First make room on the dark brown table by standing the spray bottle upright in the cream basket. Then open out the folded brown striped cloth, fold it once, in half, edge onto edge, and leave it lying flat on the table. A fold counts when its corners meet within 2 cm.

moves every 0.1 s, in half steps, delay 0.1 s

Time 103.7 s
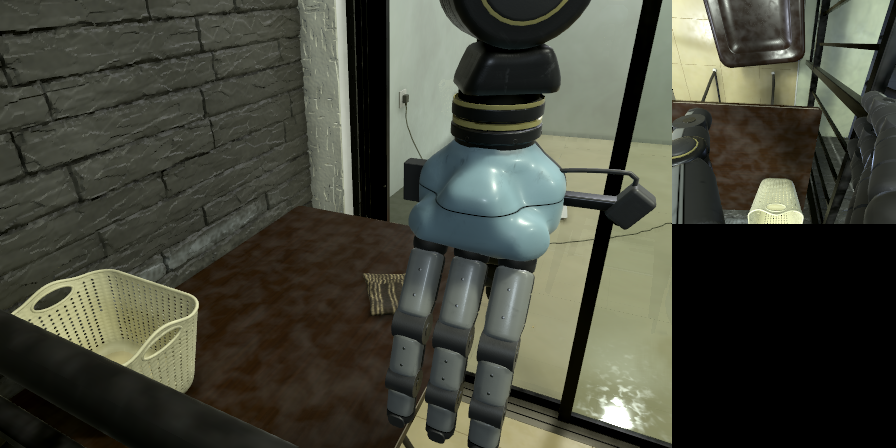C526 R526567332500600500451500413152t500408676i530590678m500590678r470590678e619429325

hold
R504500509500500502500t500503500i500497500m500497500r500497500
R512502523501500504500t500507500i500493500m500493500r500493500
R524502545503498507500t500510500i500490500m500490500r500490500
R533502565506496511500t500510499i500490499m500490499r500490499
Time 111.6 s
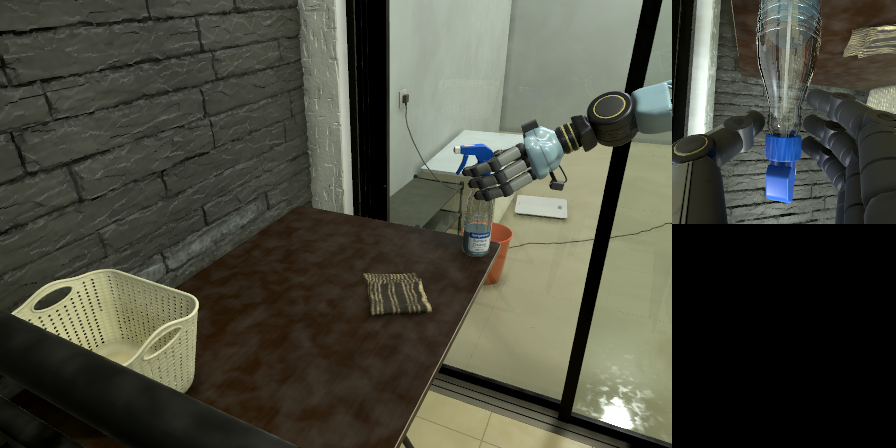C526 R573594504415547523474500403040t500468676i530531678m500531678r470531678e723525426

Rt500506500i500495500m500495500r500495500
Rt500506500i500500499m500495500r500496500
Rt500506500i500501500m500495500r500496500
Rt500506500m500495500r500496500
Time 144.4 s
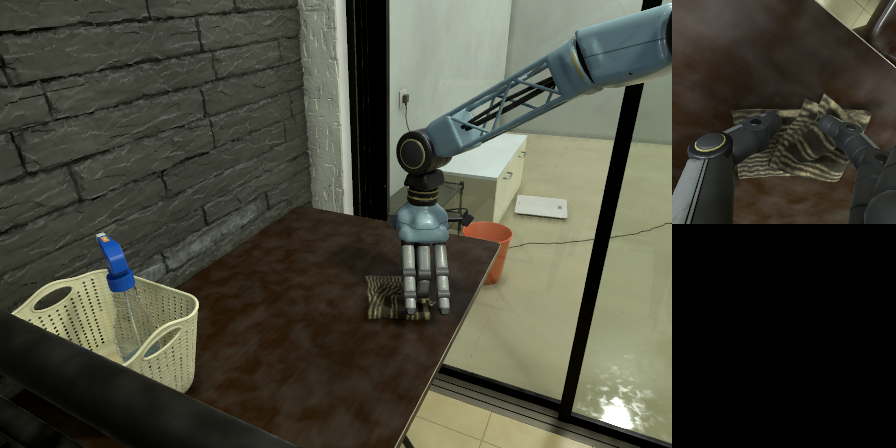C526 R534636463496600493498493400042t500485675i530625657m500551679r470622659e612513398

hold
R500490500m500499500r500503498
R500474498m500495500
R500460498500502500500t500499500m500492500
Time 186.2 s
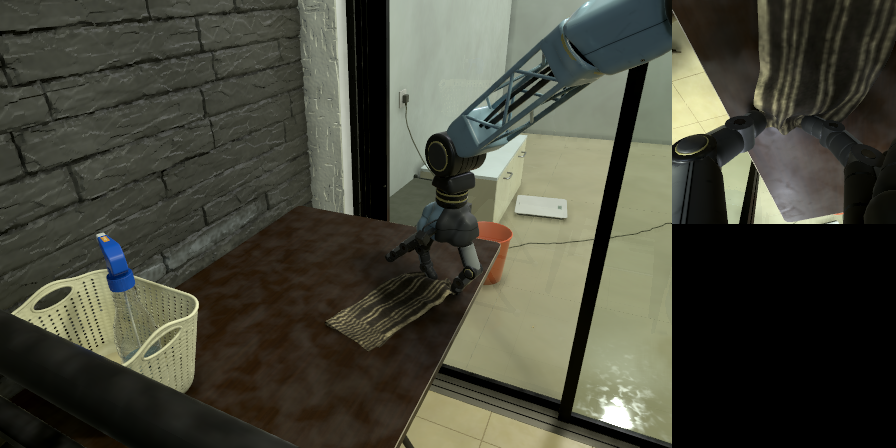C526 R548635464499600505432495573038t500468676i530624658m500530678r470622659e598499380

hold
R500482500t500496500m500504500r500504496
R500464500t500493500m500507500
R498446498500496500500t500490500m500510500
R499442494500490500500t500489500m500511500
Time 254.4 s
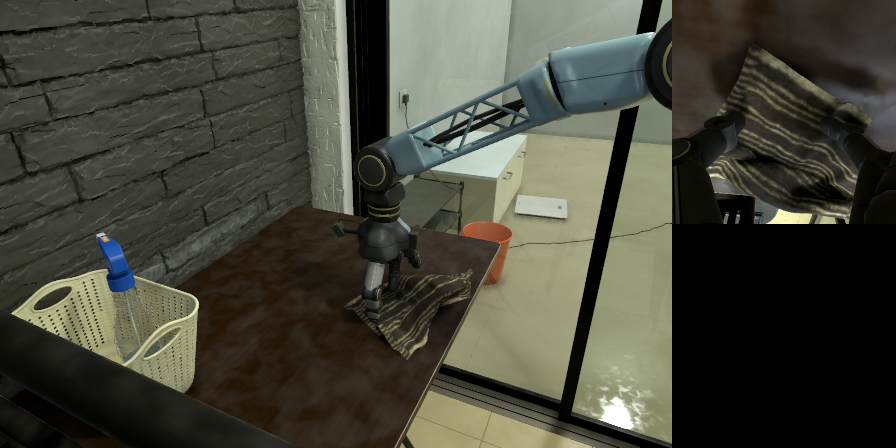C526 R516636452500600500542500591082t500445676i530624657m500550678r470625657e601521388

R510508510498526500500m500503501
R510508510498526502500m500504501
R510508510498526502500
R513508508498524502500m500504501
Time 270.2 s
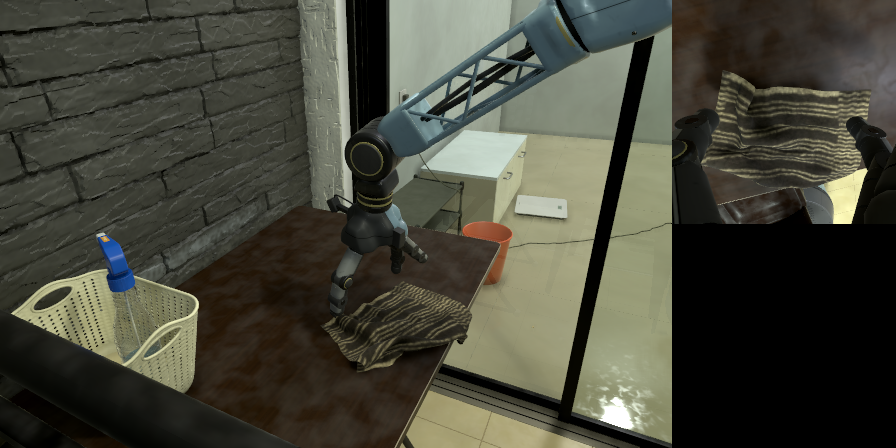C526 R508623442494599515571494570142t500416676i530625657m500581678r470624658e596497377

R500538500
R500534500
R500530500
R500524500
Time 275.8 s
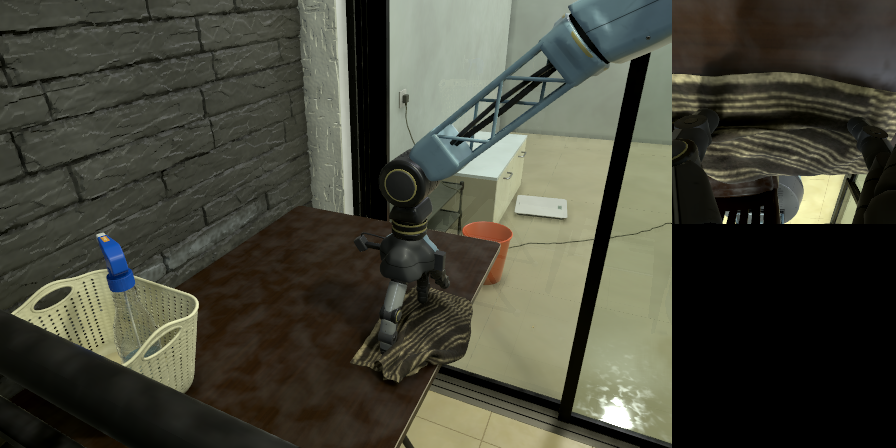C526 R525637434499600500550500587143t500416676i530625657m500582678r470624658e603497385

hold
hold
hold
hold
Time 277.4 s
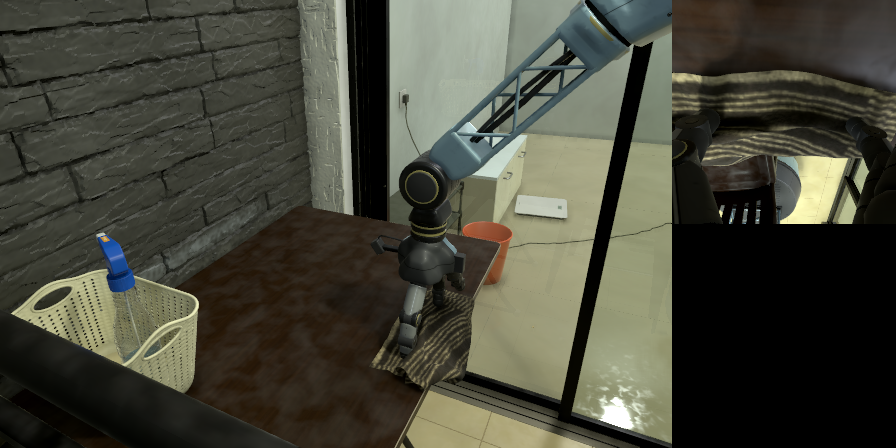C526 R533637431499600500548501588141t500417676i530625657m500581678r470624658e607491387

R538508482500498498500
R531508487t500502500
R520510491
hold
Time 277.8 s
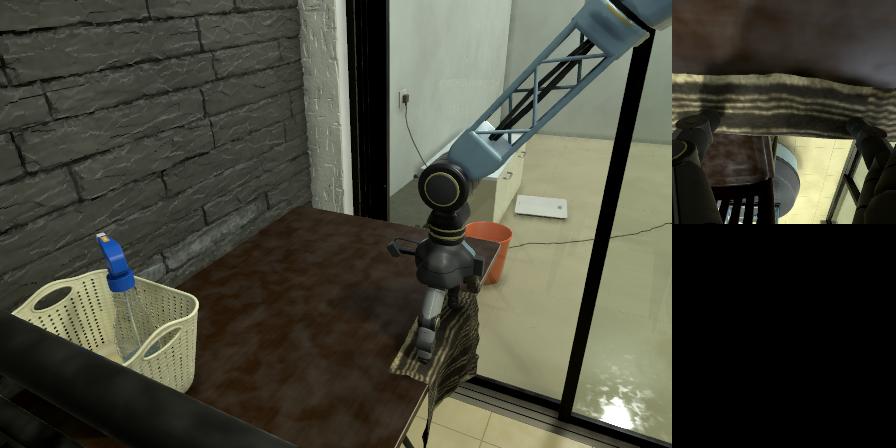C526 R540637428499600500547500588141t500417676i530625657m500582678r470624658e609485387

hold
Rt500501501
R503508496
hold
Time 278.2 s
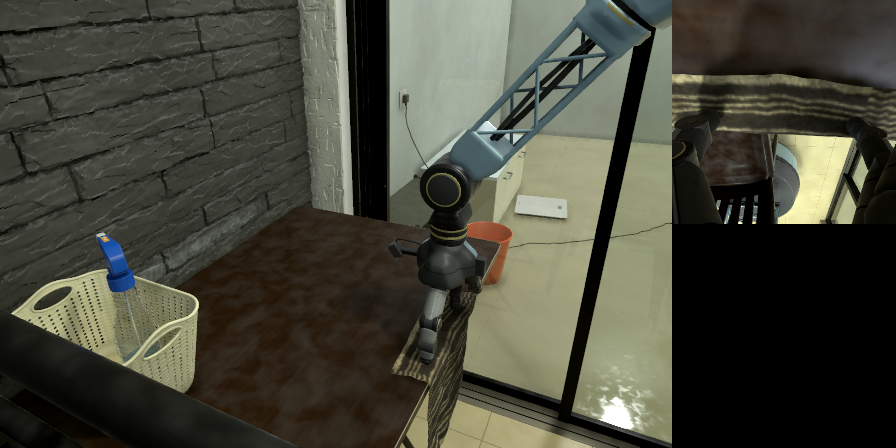C526 R540637428499600500547500588141t500417676i530625657m500582678r470624658e609484386

hold
hold
Rt500500501
hold
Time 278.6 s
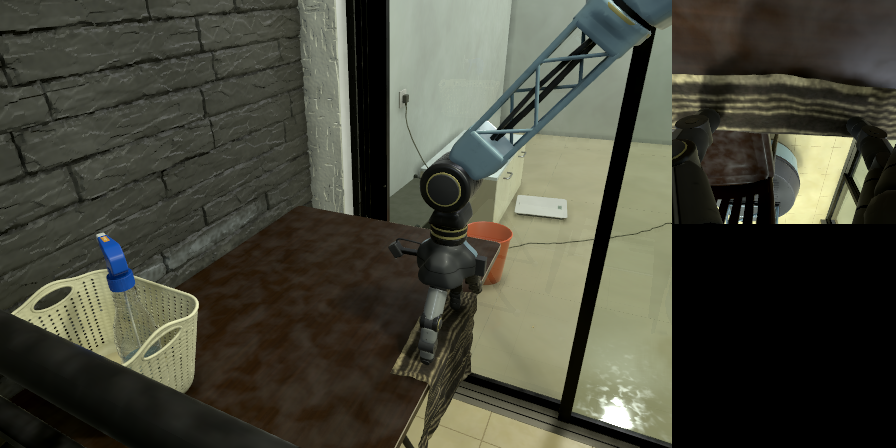C526 R540637428499600500547500588141t500417676i530625657m500582678r470624658e609484386

hold
Rt500501500
hold
Rt500500499
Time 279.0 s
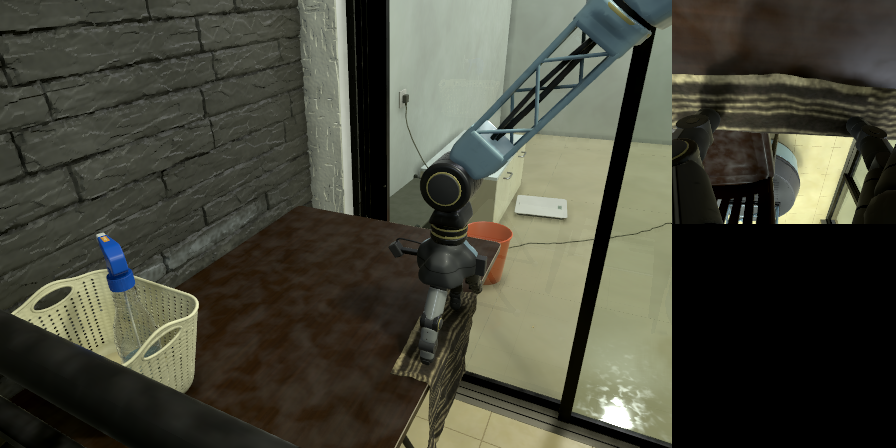C526 R540637428499600500547501588141t500417676i530625657m500581678r470624658e609484387

hold
hold
hold
hold
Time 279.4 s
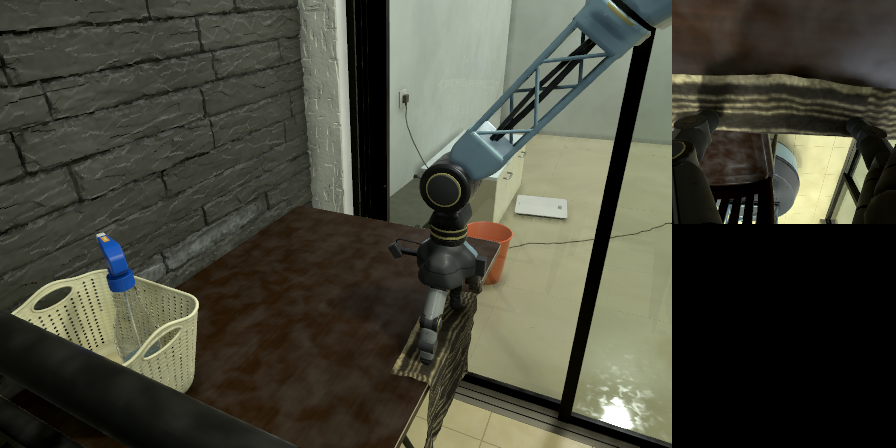C526 R540637428500600500547500588142t500416675i530625657m500582678r470624658e609484386

hold
hold
R489508504502500500500t500500501
R476508512502500502500
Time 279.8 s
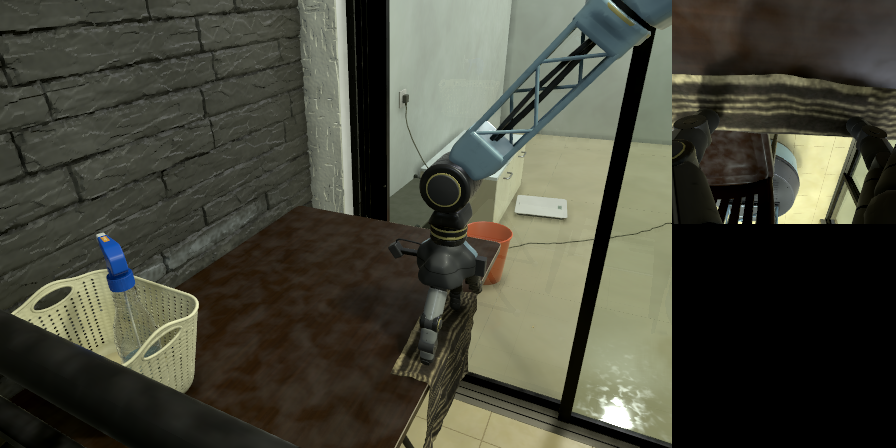C526 R540637428500600500547500588142t500416675i530625657m500581678r470624658e609484386

R460508521503500505500t500501501
R452508528503500505500
R446508529505500505500t500503501
R446508529505500505500
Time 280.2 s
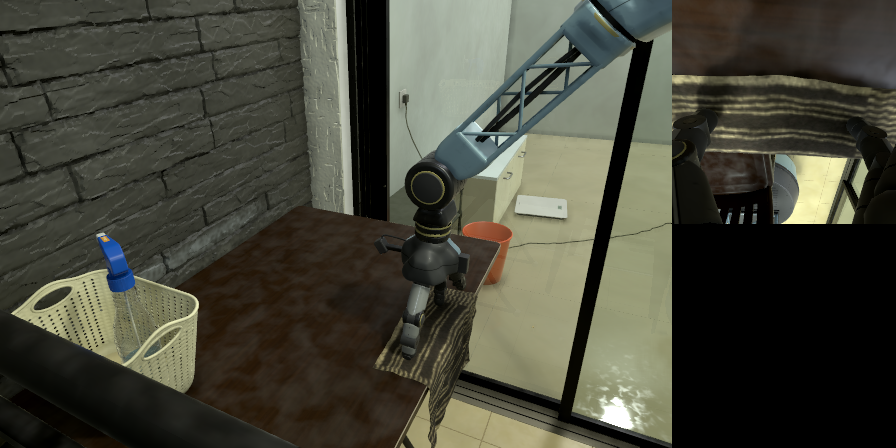C526 R532637433497600502547500588144t500415676i530625657m500582678r470624658e607489386

R446506529505502507500t500503501
R446506529505502507500t500503501e487544504
R446506529505500507500
R446506529505500507500t500503501
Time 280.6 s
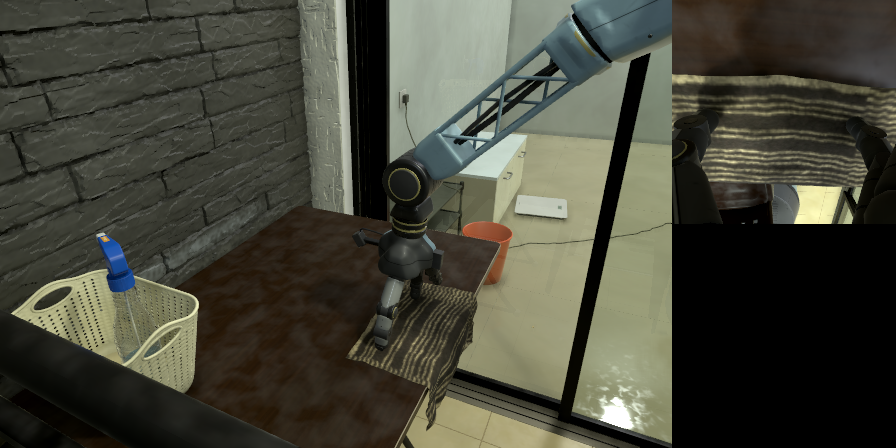C526 R521637439493600504548500588142t500416676i530625657m500581678r470624658e604497387

R446506529505502507500
R444506527505502505500
R446506529505500505500
R446506529505500507500m500499500
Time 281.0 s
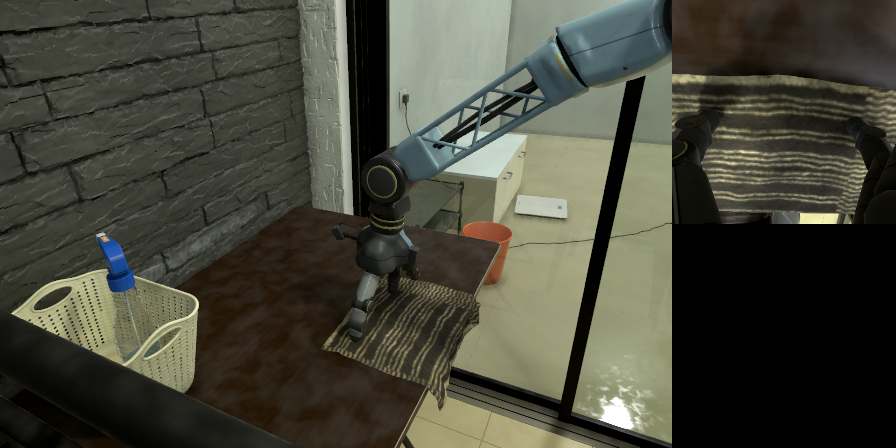C526 R510637445489599506548500588141t500417676i530625657m500581678r470624658e601507387

R448506529507500507500
R451506526507502505500
R460506519505502505500
R471506513t500501500m500501500
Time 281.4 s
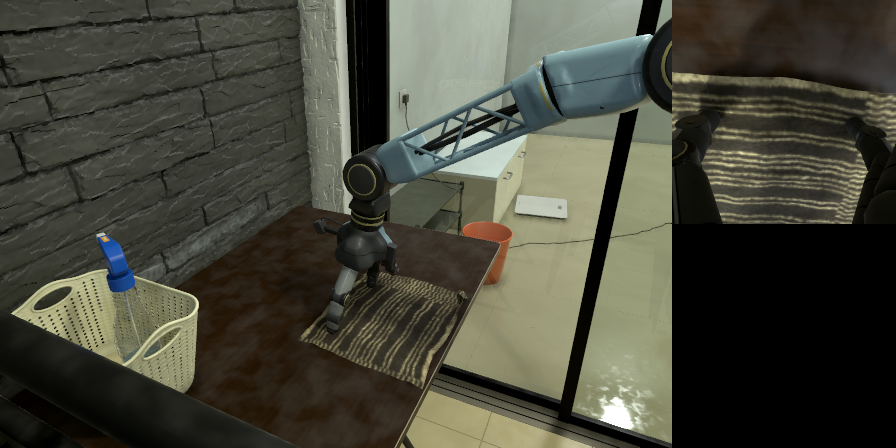C526 R500637451485598508549500587141t500417676i530625657m500580678r470624658e598521385

R484506509
hold
hold
hold
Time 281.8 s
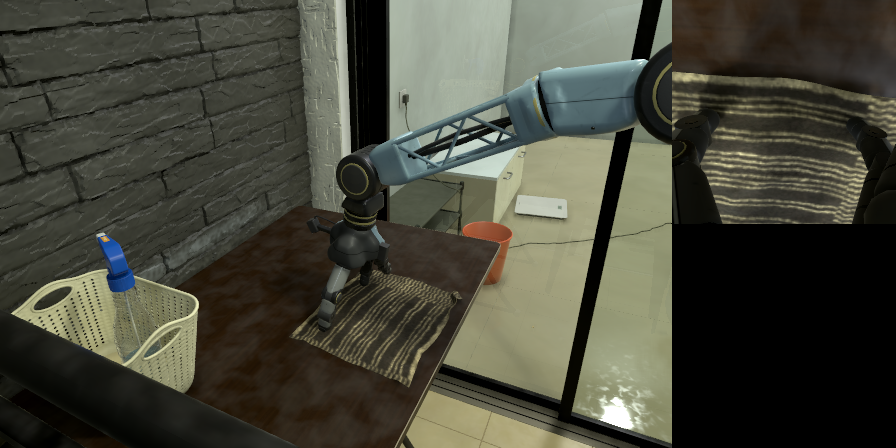C526 R497637452484598509549500587142t500416676i530625657m500582678r470624658e597528384

R500496500502500500500
R500488500
R500482500
R500482498t500499500
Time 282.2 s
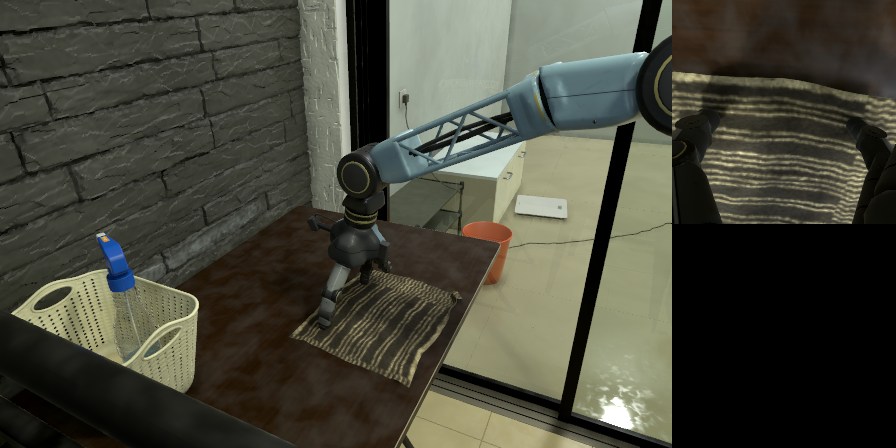C526 R497636452483598509549500587141t500417676i530625657m500582678r470624658e597526384

R500488500
R500496500
hold
hold
R493490495t500502500m500498500
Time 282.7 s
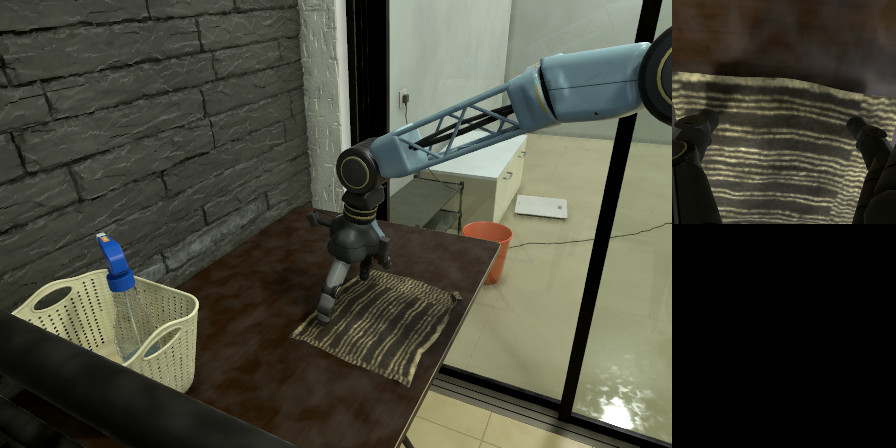C526 R497634452483598510549500587142t500416676i530625657m500582678r470624658e597523384

R486480487t500506500m500495500
R477470482t500509500m500492500
R473466479t500510500m500490500
R469468478t500508500m500490500
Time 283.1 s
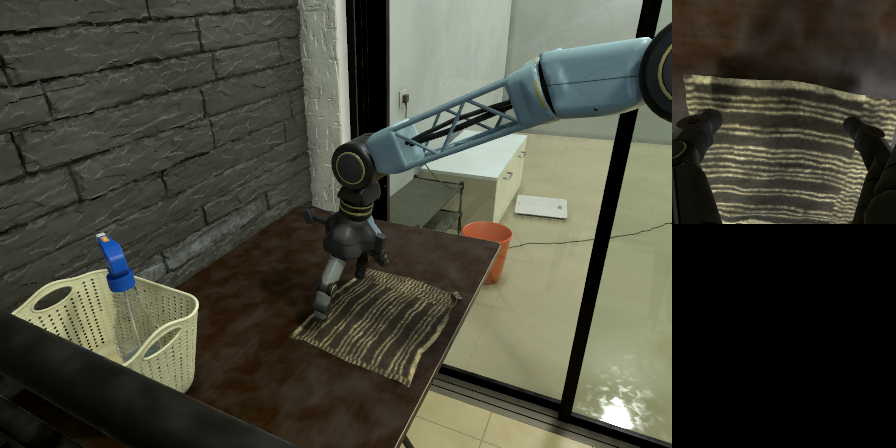C526 R495630450483598510549500587131t500421676i530625657m500576678r470624658e596522383

R472472477502500502500t500506500m500489500
R472484475503500505500t500506500m500489500
R470490474505500507500t500506500m500489500
R470502472504502509500t500507500m500489500
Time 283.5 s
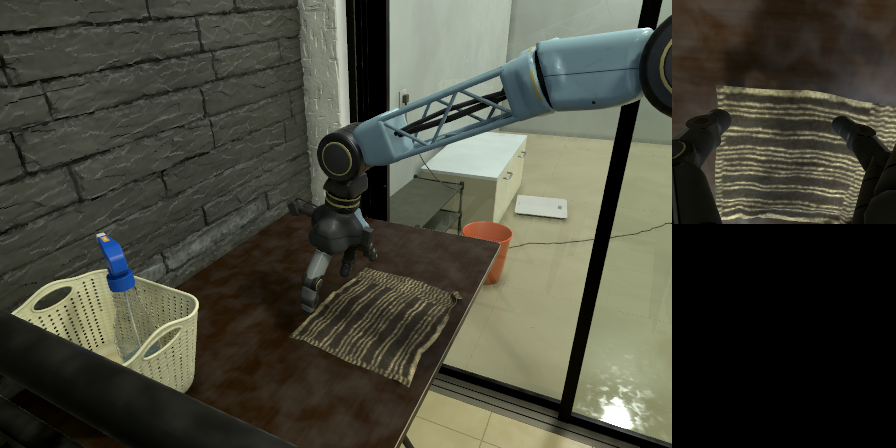C526 R488624445482598511549500587110t500430676i530625657m500563678r470624658e594519379

R470502474504502509500t500508500m500489500
R472502473504502509500t500509500m500489500
R470504472504500509500t500509500m500489500
R476504477504500509500t500509500m500488500
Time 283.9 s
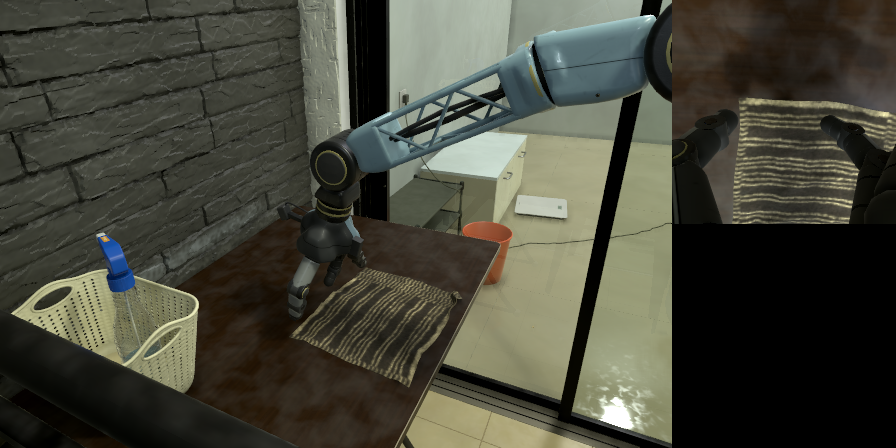C526 R482625440476596514550500587088t500438676i530625657m500550678r470624658e592515376

R483502483503500507500t500509500m500488500e498490498
R490500490t500509500m500488500
Rt500509500m500489500
Rt500510500m500495500
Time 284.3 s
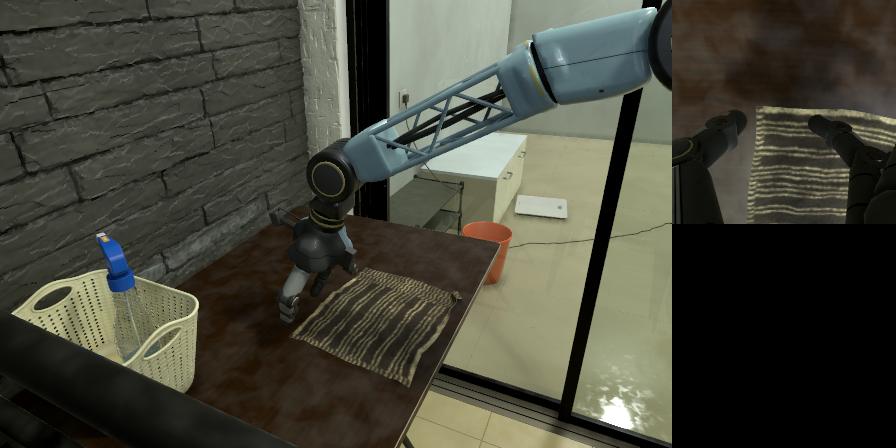C526 R478625436472595516550500587064t500448676i530625657m500535678r470624658e591514375

Rt500511500m500496500
Rt500512500
Rt500512500m500498500
Rt500502499i500499501m500496499
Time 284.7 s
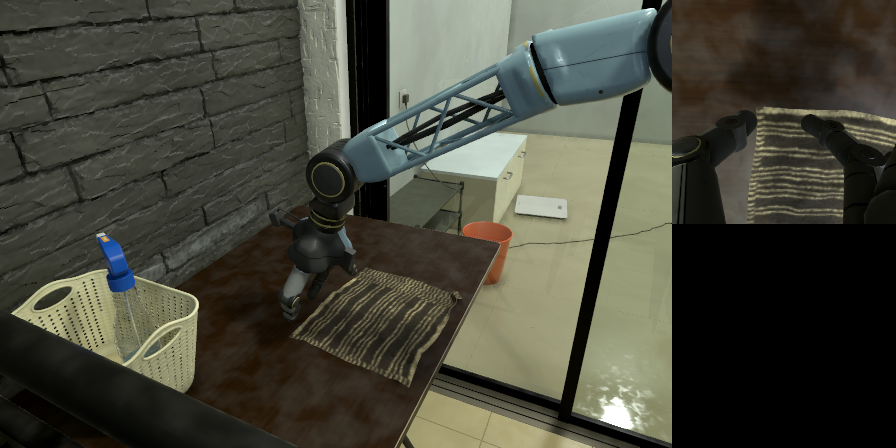C526 R478626436472595516550500587046t500460676i530625657m500529678r470624658e591514375

Rt500508497i500496503m500486496r500498501
R502502500t500503499i500499500m500500501r500501499
R502512500t500504500i500501499m500504501
R502522500t500501500m500502500
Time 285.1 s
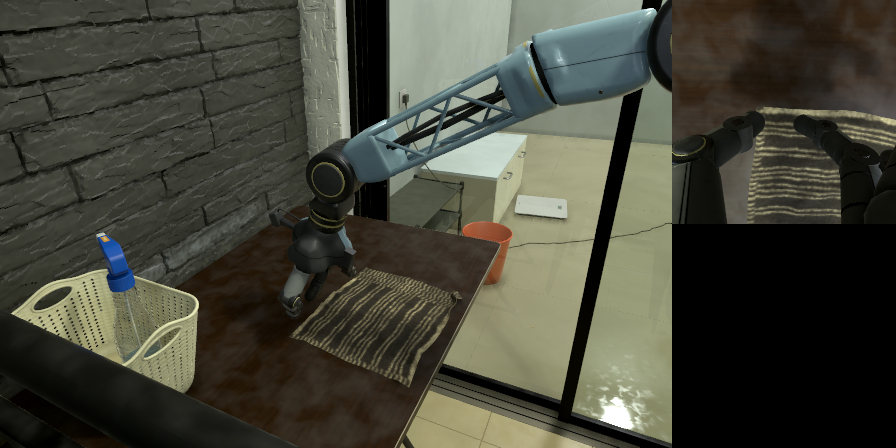C526 R478626436472595516550500587030t500468675i530622659m500521676r470621661e591514375

R502532498t500502501m500503500
R502536498
R502534498
R502526498
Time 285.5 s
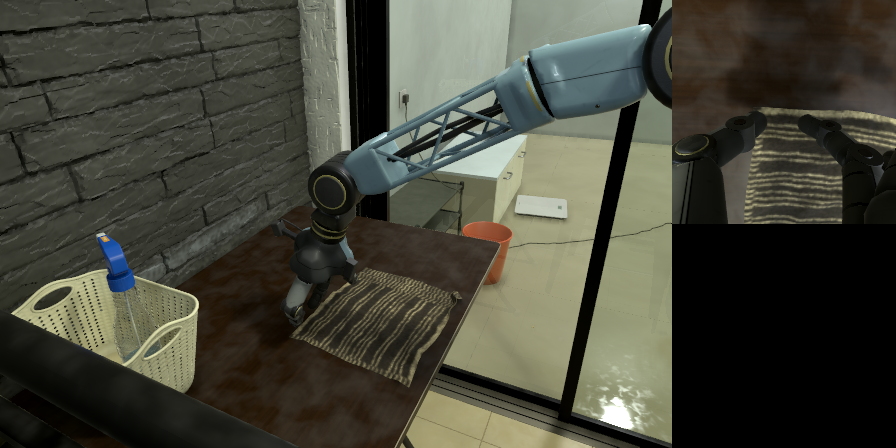C526 R478631436472595516550500587033t500469676i530625657m500526678r470623659e590518375

R500518500
R500516500
hold
hold
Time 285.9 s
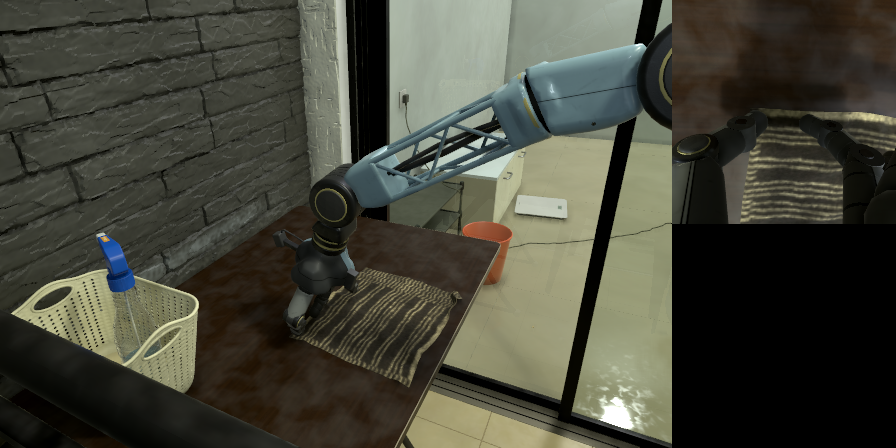C526 R478636436472595516550500587034t500470676i530625657m500527678r470623659e590522374

hold
Rt500502500m500499500
Rt500505500m500496500
hold
Rt500505500m500496500
Rt500505500m500496500
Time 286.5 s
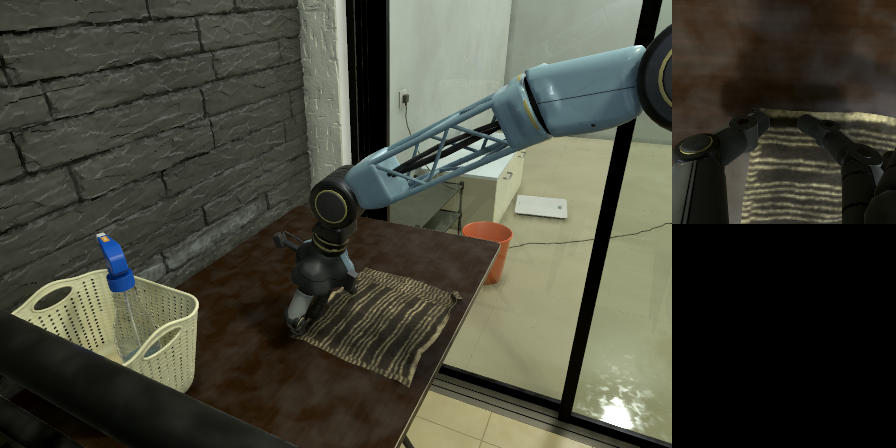C526 R478636435472595516550500587028t500473676i530625657m500524678r470623659e590522375

Rt500505500m500496500
Rt500505500m500496500
Rt500505500m500496500
Rt500505500m500496500
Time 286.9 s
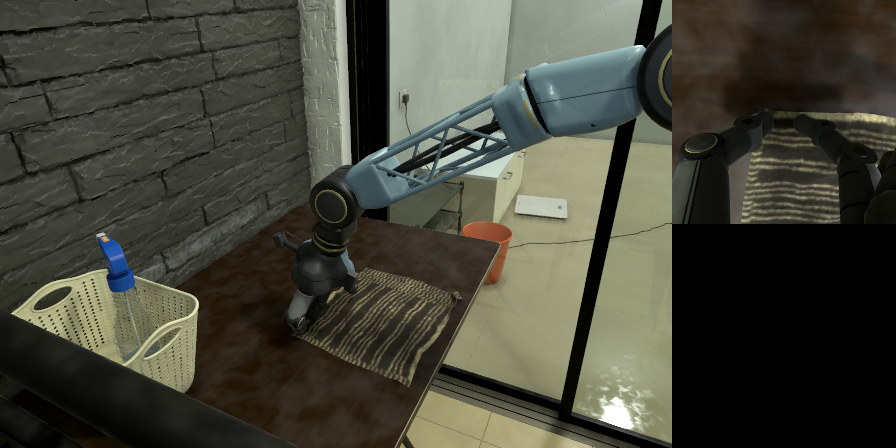C526 R478636435472595516550500587019t500477676i530625657m500520678r470623659e590522375

Rt500505500m500496501
Rt500506500m500496501
Rt500506500m500495500
Rt500506500m500494500
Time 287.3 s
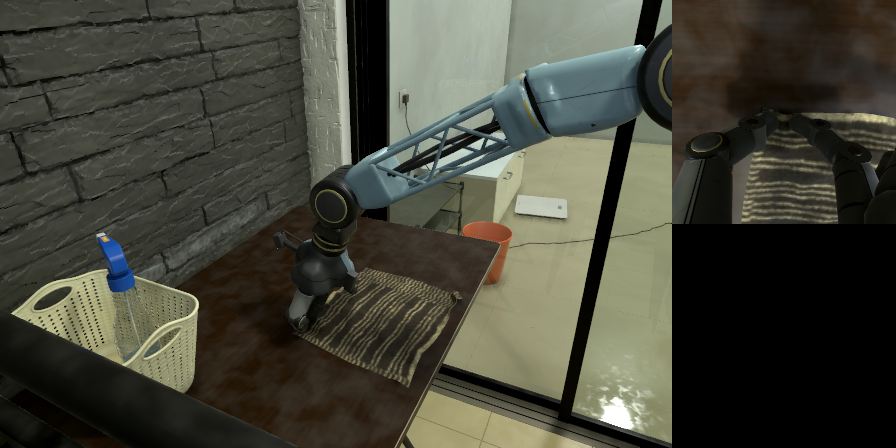C526 R478636435472595516550500587010t500482676i530625657m500515679r470623659e590522375

Rt500506500m500494500
Rt500506500m500494500
Rt500506499m500494499
R502504500t500506499m500493499
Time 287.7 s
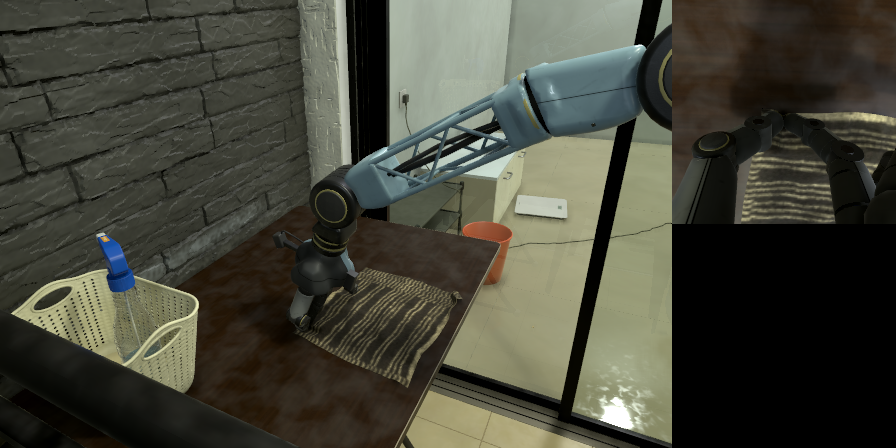C526 R478636435472595516550500587000t500488676i530625657m500509679r470623659e590522375

Rt500505499m500496499
Rt500507497i500498502m500490495r500500499
Rt500511495i500493506m500483492r500497503
Rt500513494i500493506m500479490r500493506
Rt500513494i500492506m500479490r500492506
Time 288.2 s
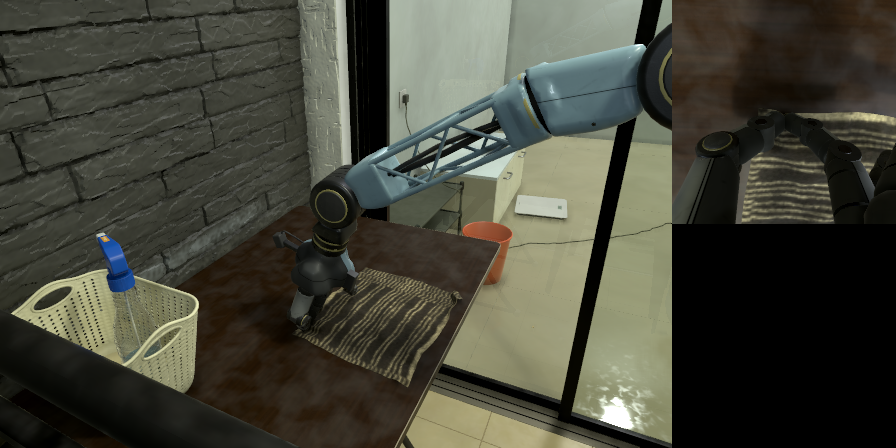C526 R478636435472595516550500587000t500490676i530622659m500508679r470620661e590521375

Ri500492506r500492506
Ri500492506r500493505
Ri500492505r500493504
R502502502t500512494i500494504m500480490r500495503
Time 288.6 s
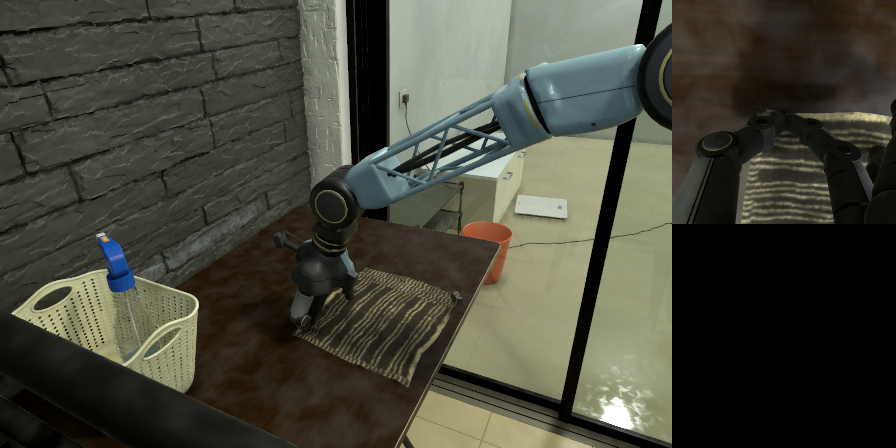C526 R478636435472595516550500587000t500491676i530612667m500508679r470611668e590522375

R503492505496500497500t500503497i500502499m500491494r500503498
R505484507494500497500t500488499i500512492m500509498r500513491
R505480507494500497500t500480500i500514490m500520499r500516487
R502484502m500520501r500510492
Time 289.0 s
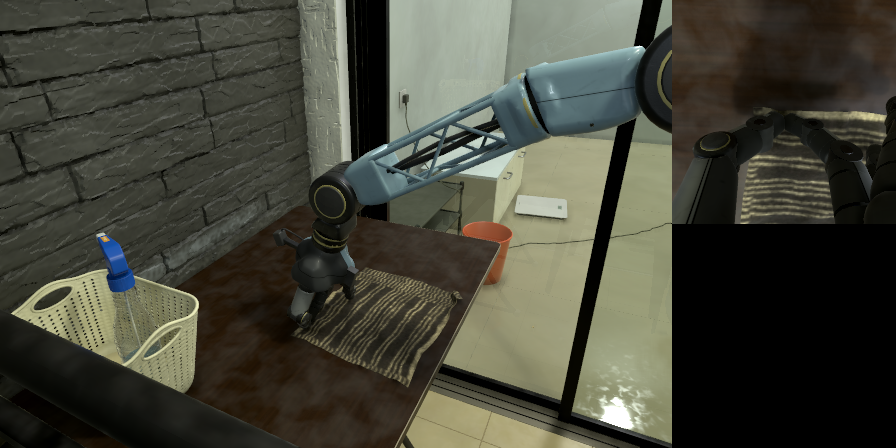C526 R479635436473595514550501587000t500488675i530613667m500509678r470612667e590522375

Rt500487501i500507494r500505496
Rt500494500m500505500r500505496
Rr500504496
hold
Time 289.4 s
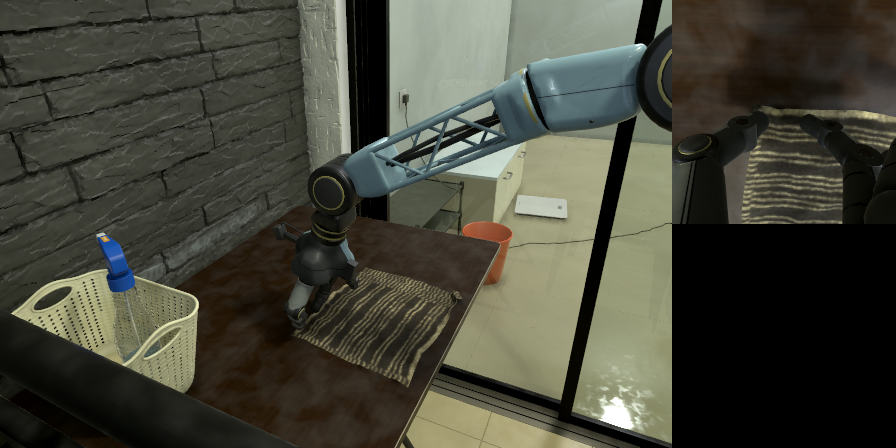C526 R479633436474596513550502587034t500470676i530624658m500528678r470622659e591522376

Rr500503497
R500508500
R500516500
R500522500
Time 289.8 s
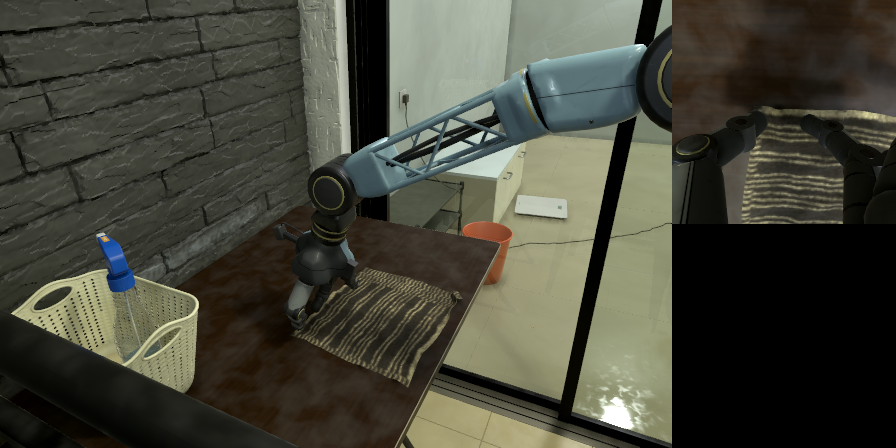C526 R479633436474596513550502587035t500470676i530624657m500528678r470622660e591523376

R500520500
hold
hold
Rt500502500m500499500r500502498
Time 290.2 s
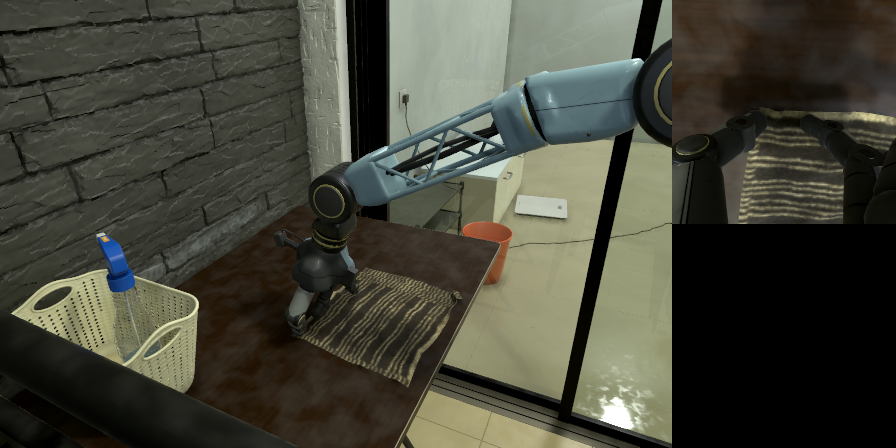C526 R479636436474596513550502587035t500470676i530624657m500528678r470622659e590526375

Rt500504500m500496500
hold
Rt500505500
R502506500t500505500m500496500
hold
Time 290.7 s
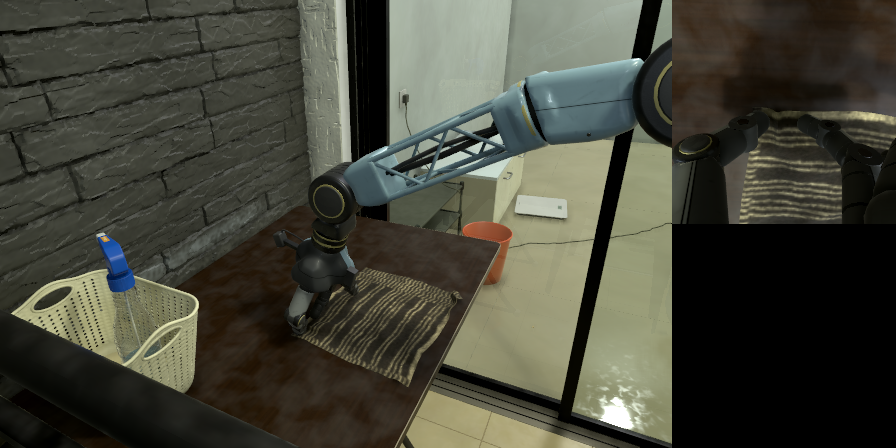C526 R479636436474596513550502587029t500472676i530624657m500525678r470621660e590526375

Rt500505500m500496501
Rt500505500m500496501
Rt500505500m500496500
Rt500505500m500495500
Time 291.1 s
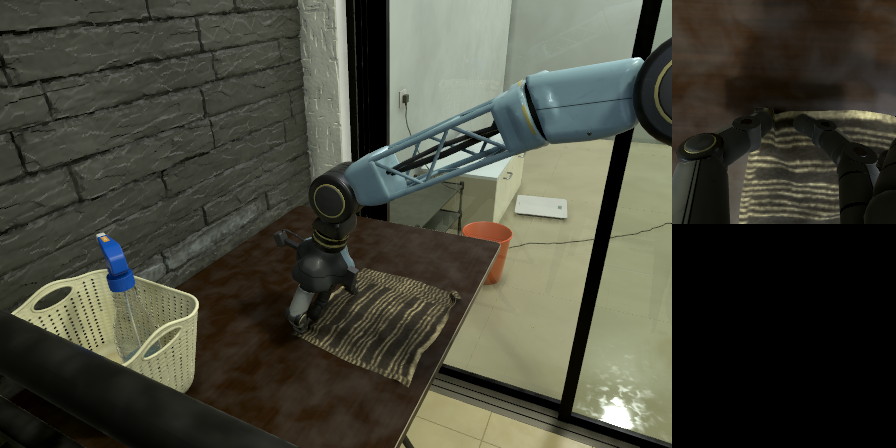C526 R479636436473596513550502587021t500476676i530624657m500520678r470621660e591526375

Rt500505500m500495500
R502506500t500505500m500495500
Rt500506500m500495500
Rt500506500m500495500
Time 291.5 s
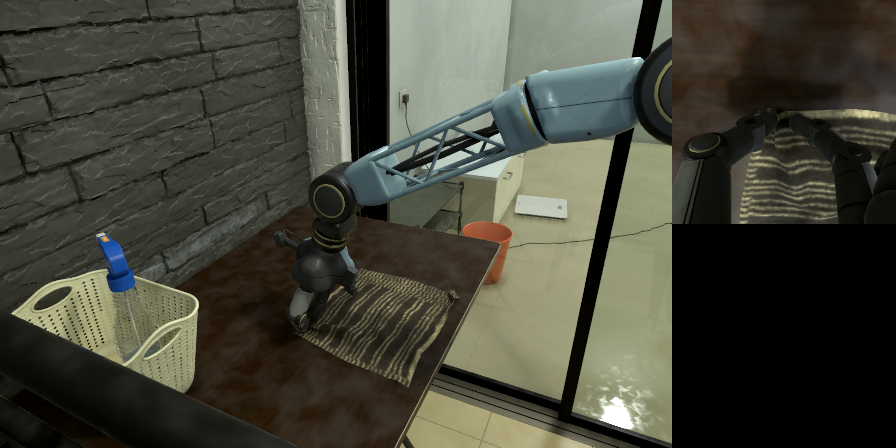C526 R479636436473596512550503587012t500480676i530624657m500515678r470621660e590526375

Rt500506500m500495500
Rt500506500m500495500
Rt500506499m500495500
Rt500507499m500495500
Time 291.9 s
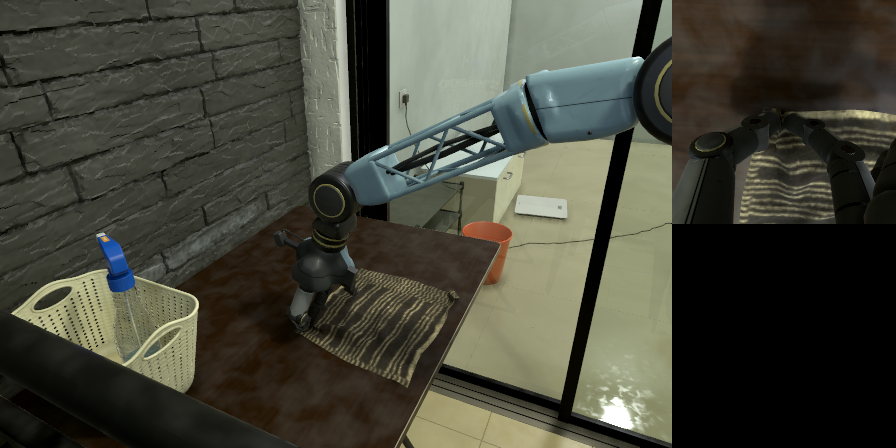C526 R479636436473596512550503587001t500485677i530624657m500509678r470621660e591525375

Rt500507499m500494499
hold
Rt500506497m500492496
Rt500511495i500496503m500485493r500499500
Rt500515493i500492507m500478489r500495504
Rm500479490r500493505
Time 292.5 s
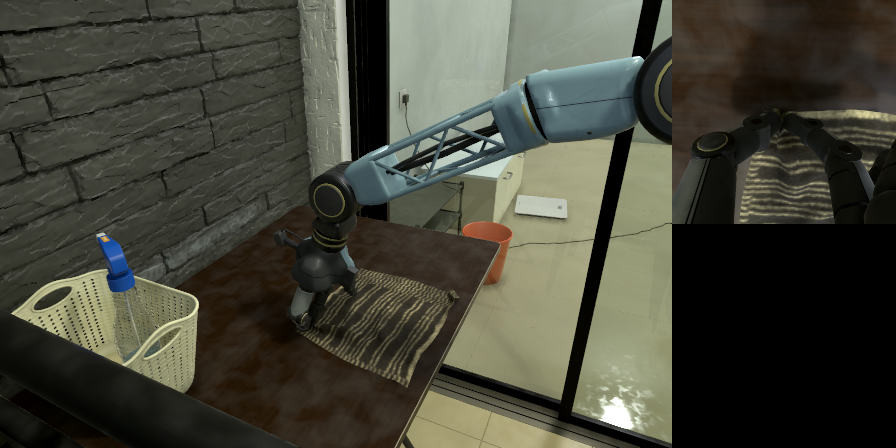C526 R479636436473596512550503587000t500485677i530622659m500508679r470618662e591525376

Ri500492506r500494504
Ri500491506r500497502
Ri500492505r500499500
Ri500492505
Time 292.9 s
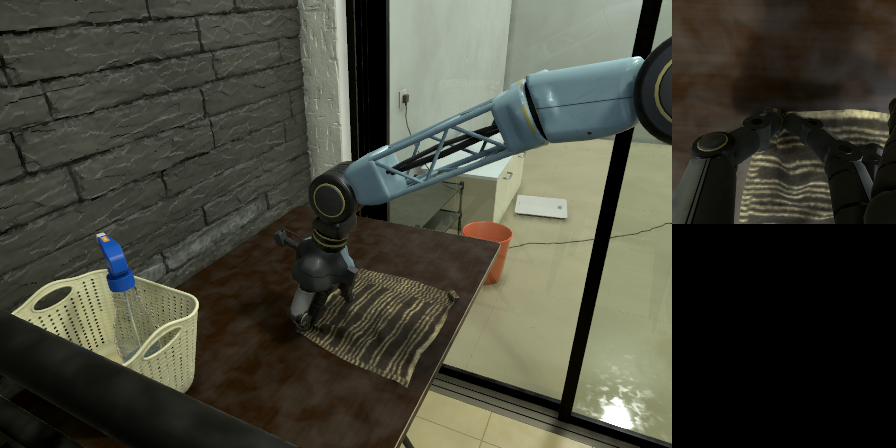C526 R479636436473596513550503587000t500486677i530611668m500508679r470607671e591525375

Ri500492505
Ri500492505
R502504500i500493504
R504492499502500500500r500503498
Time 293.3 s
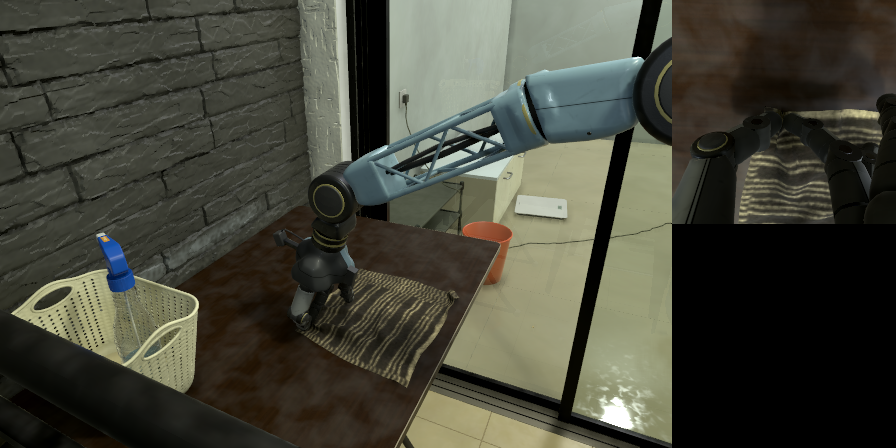C526 R479636436474596513550502587000t500486677i530602673m500508679r470605672e590525375

R505478497
R507462493504500503500i500498501
R514458490506500503500t500511495m500484493
R526458482507502505500t500509497m500488496
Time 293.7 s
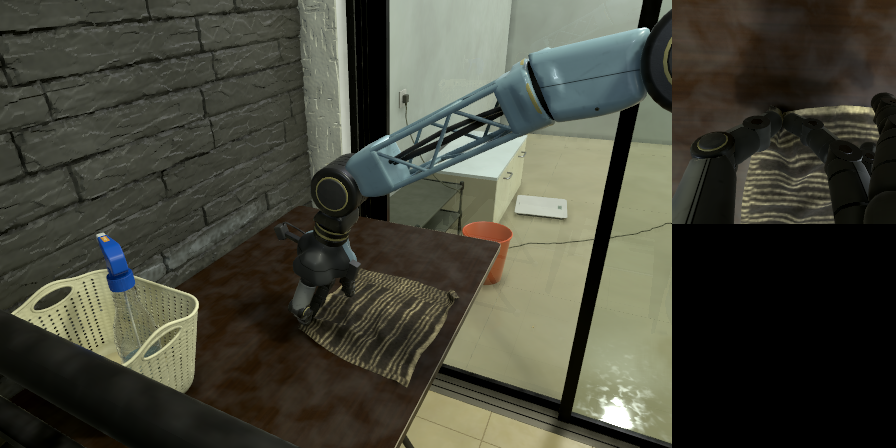C526 R480631436473595515550500587000t500486677i530599675m500508679r470604673e591518375

R533460475509502506500
R542464469509502508500i500500499m500488495r500505497
R547472466509502508500
R551484464510502510500r500505497
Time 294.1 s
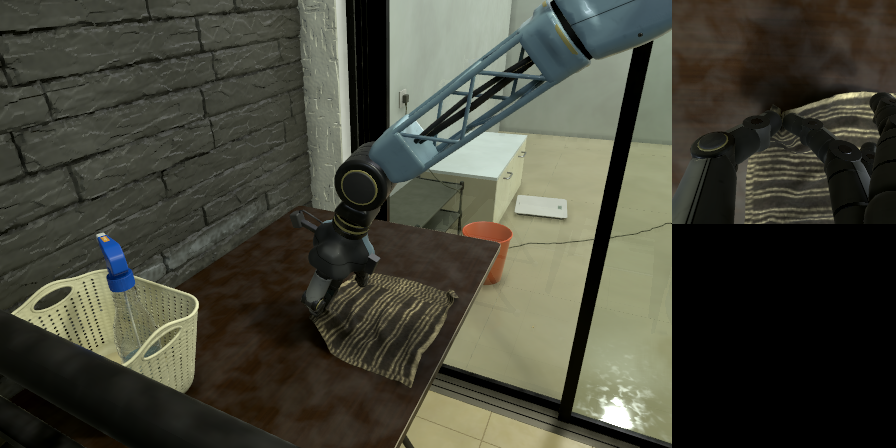C526 R487623430468592522551498586000t500485677i530597675m500508679r470606672e593496372

R551492462512502512500i500499500
R553498465510502512500
R548500468510502510500i500500501
R537502474509500508500i500501500
